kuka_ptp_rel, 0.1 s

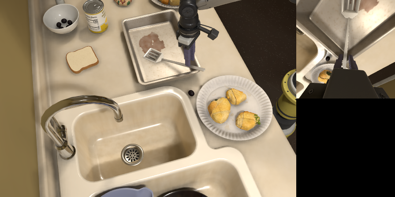R joints 22 22 15 77 3 72 24, 424 -163 993, -8 8 -99, -74 -68 0, 20. Camera 701 419 1797, -10 -50 -86, -97 25 -4

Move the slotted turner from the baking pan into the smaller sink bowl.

PTP_REL {A1 -0.04, A2 0.03, A3 0.54, A4 0.59, A5 0.03, A6 -1.16, A7 -0.02}
